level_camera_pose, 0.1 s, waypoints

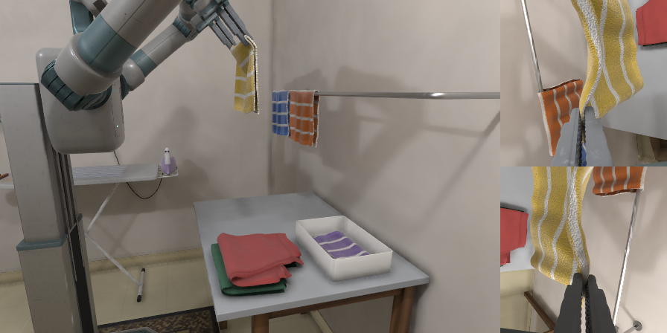R -9 -148 984, 63 76 15, 74 -64 18, 6. L -56 -148 1179, 62 77 15, -74 64 -18, 6. Base. Camera 1392, 0 24 97, 100 0 0
R498463496563576515574436518006 L486463545562577515426564482006 B500500500

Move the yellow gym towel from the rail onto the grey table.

R498463496563576515574435518006 L486463545562577515426564481004 B482543500
